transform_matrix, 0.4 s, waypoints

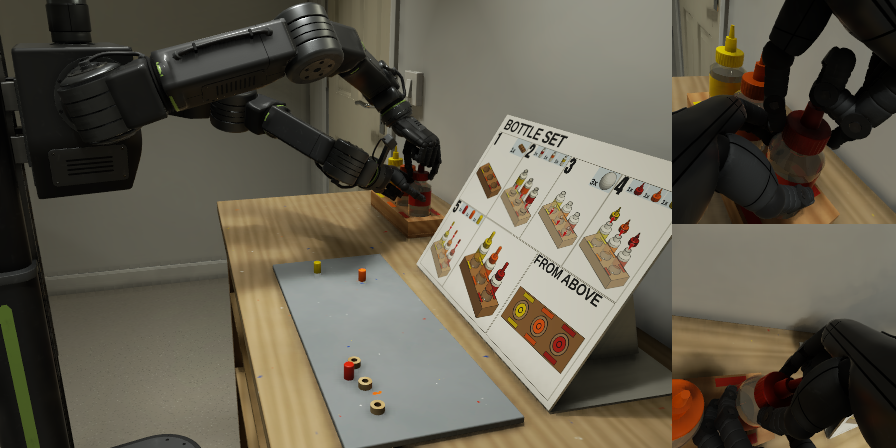R 661 -159 123, 0 1 -100, 58 -81 0, 18, tips 12 17 104, 12 59 105, 5 37 53, -8 34 48, -18 33 44. L 658 -157 79, 73 -38 -57, -46 -89 0, 38, tips 14 -14 104, 20 -64 106, 7 -65 105, -8 -35 47, -19 -35 42. Base. Camera 3 -1088 406, 42 85 -33, 89 -45 0
right matrix: 0.813 0.582 0.003 0.661 0.582 -0.813 0.006 -0.159 0.006 -0.003 -1.000 0.123; gripper: 0.018; thumb: 0.012 0.017 0.104; index: 0.012 0.059 0.105; middle: 0.005 0.037 0.053; ring: -0.008 0.034 0.048; little: -0.018 0.033 0.044
left matrix: 0.506 -0.459 0.730 0.658 -0.263 -0.888 -0.377 -0.157 0.822 -0.002 -0.570 0.079; gripper: 0.038; thumb: 0.014 -0.014 0.104; index: 0.020 -0.064 0.106; middle: 0.007 -0.065 0.105; ring: -0.008 -0.035 0.047; little: -0.019 -0.035 0.042
base: 0.000 0.000 0.000

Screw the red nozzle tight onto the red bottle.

right matrix: 0.568 0.823 0.000 0.662 0.823 -0.568 0.007 -0.158 0.006 -0.004 -1.000 0.124; gripper: 0.023; thumb: 0.012 0.013 0.104; index: 0.012 0.064 0.105; middle: 0.005 0.037 0.054; little: -0.017 0.033 0.044
left matrix: 0.507 -0.460 0.729 0.658 -0.263 -0.888 -0.377 -0.157 0.821 -0.001 -0.571 0.077; gripper: 0.023; thumb: 0.016 -0.054 0.088; index: 0.017 -0.041 0.099; middle: 0.005 -0.043 0.098; little: -0.018 -0.035 0.042
